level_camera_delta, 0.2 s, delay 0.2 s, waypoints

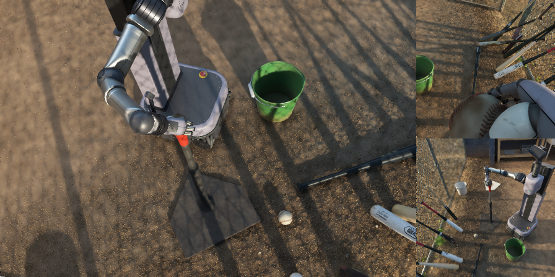R -217 1127 632, -13 86 49, 97 22 -14, 79, tips 13 -7 104, 18 84 105, 3 86 105, -10 86 102. Camera 2029, -9 89 45, 99 10 0

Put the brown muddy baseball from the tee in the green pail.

R499506504500500500491t500501500i500492500m500492500r500492500
